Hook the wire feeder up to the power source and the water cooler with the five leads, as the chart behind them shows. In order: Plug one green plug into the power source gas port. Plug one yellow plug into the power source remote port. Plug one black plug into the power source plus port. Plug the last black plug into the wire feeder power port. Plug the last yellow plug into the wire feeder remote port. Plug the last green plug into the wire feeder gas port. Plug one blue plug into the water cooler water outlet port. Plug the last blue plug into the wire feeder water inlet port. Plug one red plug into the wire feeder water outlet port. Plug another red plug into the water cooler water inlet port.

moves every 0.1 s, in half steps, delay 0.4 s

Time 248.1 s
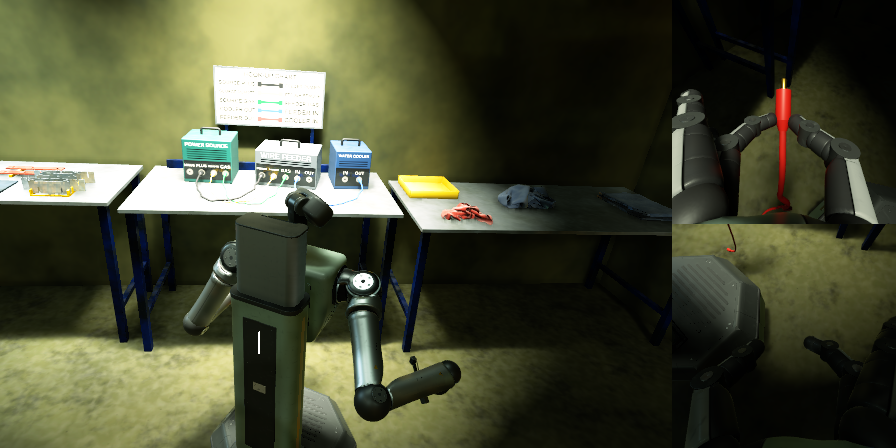C524 R581786548472574561591500542043t500469644i523601631m500530646r477600631e541719467 L488767677575547547553500415010t500513644i523412640m500486646r477416643e385761593

R498458500e500458500 L498458500e500458500
R498458500e500460500 L498460500e500458500
R500456500e500460500 L500458500e498458502
R500458500e500460500 L500458500e500460502
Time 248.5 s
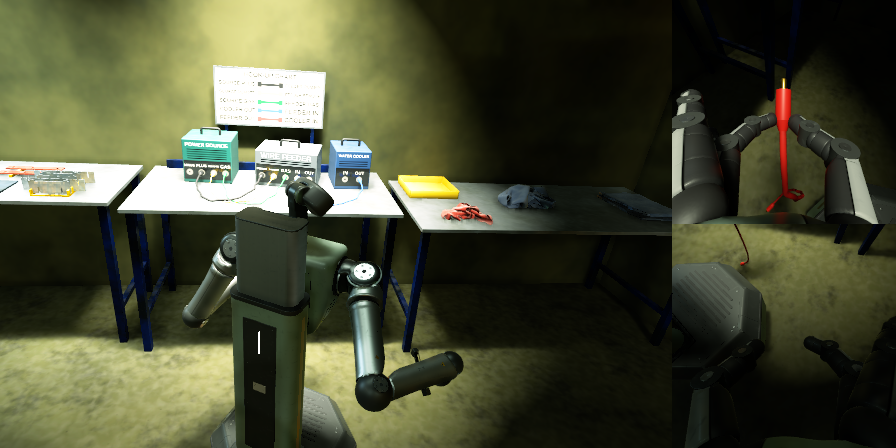C524 R581778548472574561591500542043t500469644i523601631m500530646r477600631e541712467 L488759677575547547553500415010t500513644i523412640m500486646r477416643e385754593

R500464500e500460500 L500462500e502460498
R500470500e500462502 L500468500e503460491
R500476500e500470502 L500476500e503468491
R498482500e500482500 L498482500e501480496
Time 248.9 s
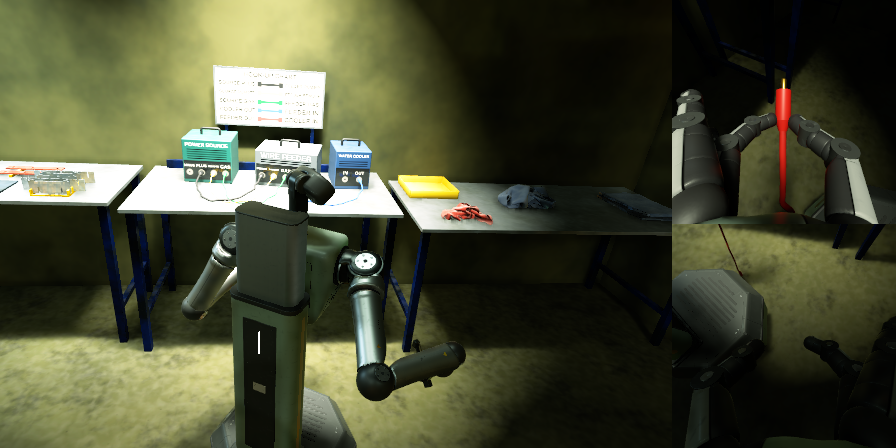C524 R581769548472574561591500542043t500469644i523601631m500530646r477600631e541703467 L488750677575547547553500415010t500513644i523412640m500486646r477416643e385745593

R498488500e500490500 L498488498e500490500
R500492500 Le498496502
hold
L500498500
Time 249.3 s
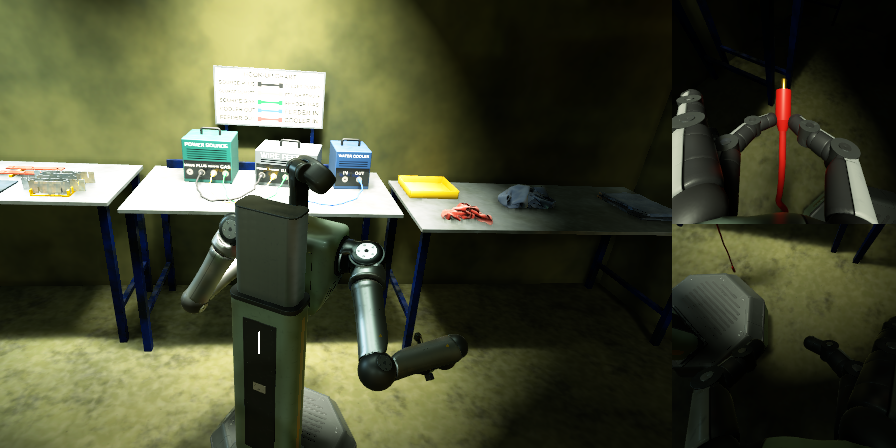C524 R581762548472574561591500542043t500469644i523601631m500530646r477600631e541694468 L488743677575547547553500415010t500513644i523412640m500486646r477416643e386736592

hold
hold
hold
R498496500 L500496500
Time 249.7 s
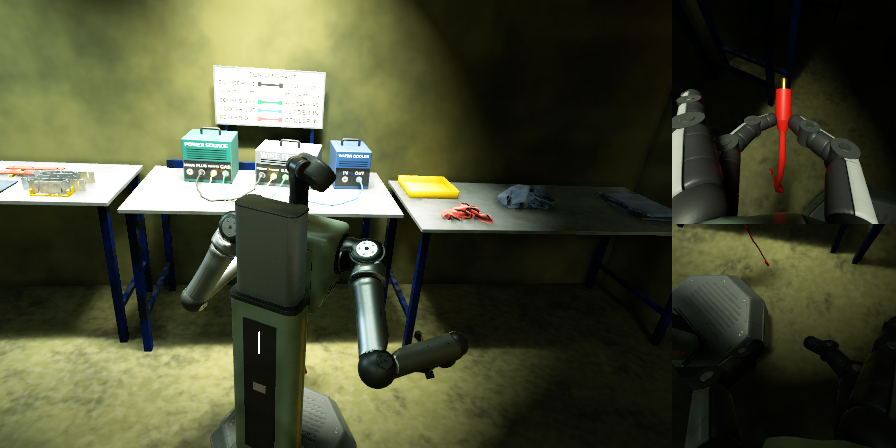C524 R581761548472574561591500542043t500469644i523601631m500530646r477600631e541694468 L488742677575547547553500415010t500513644i523412640m500486646r477416643e385736592

R498490500e500490500 L500490500e498490502
R500482500e500482500 L498482500e498480502
R500476500e500476502 L498476500e500474500
R500470500e500472500 L500472500e500470500
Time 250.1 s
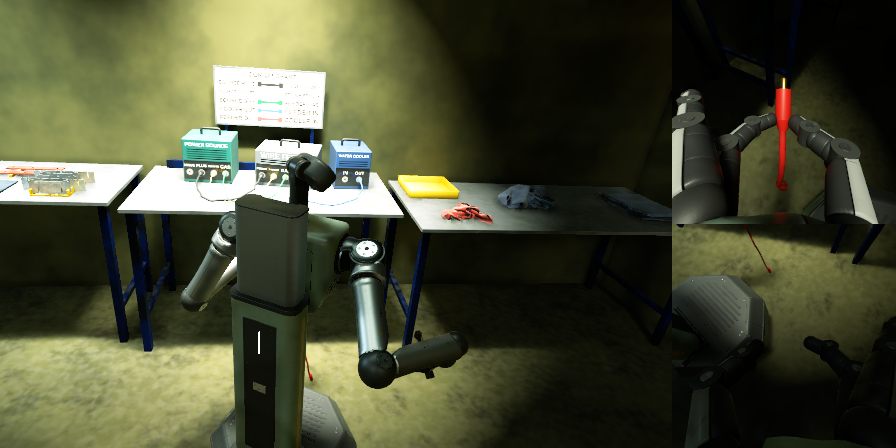C524 R581761548472574561591500542043t500469644i523601631m500530646r477600631e541693467 L488742677575547547553500415010t500513644i523412640m500486646r477416643e386736592

R500464500e500466500 L500464500e500464500
R500458500e500460500 L498458500e500460502
R498454500e500456498 L498454500e499458504
R498448500e500454498 L500448500e496458511
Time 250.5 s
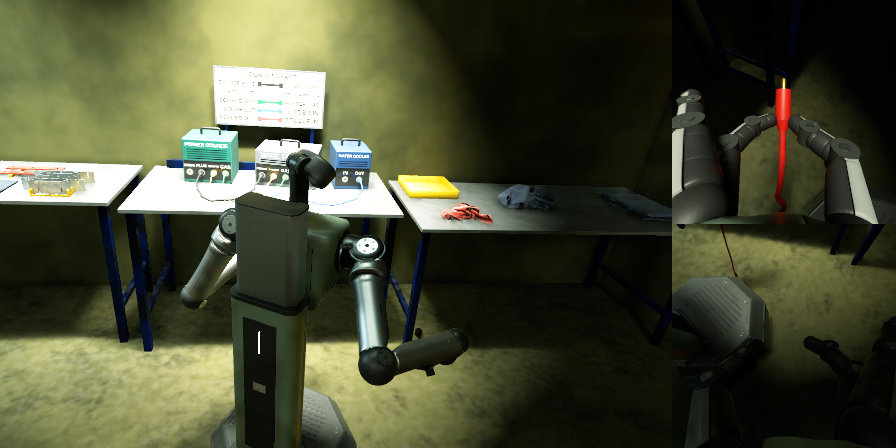C524 R581756548472574561591500542043t500469644i523601631m500530646r477600631e541689468 L488738677575547547553500415010t500513644i523412640m500486646r477416643e385730592

R500450500e500456498 L500450500e497458509
R500456500e500460500 L498456500e499460504
R500460500e500462500 L498458500e500460502
R498458500e500460500 L500458500e500458502
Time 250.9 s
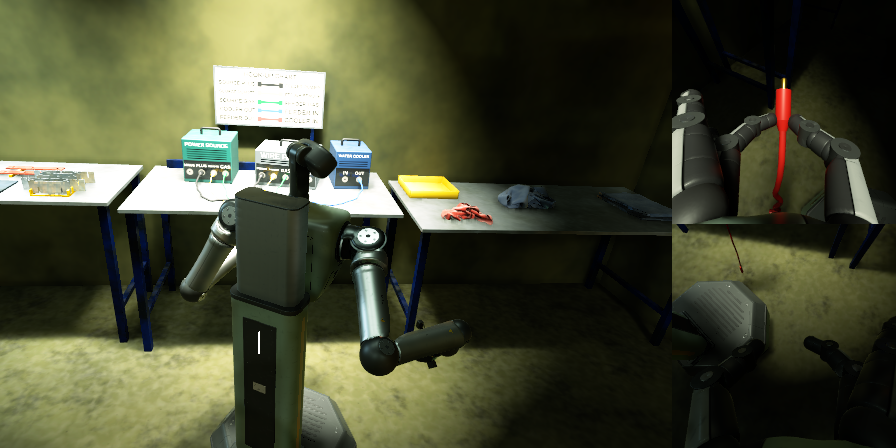C524 R581747548472574561591500542043t500469644i523601631m500530646r477600631e541679467 L488728677575547547553500415010t500513644i523412640m500486646r477416643e385721593

R498460500e500458500 L500460500e500458502
R500458500e500458500 L500458500e500458502
R500456500e500458500 L498456500e500458502
R500458500e500460500 L498460500e500458500
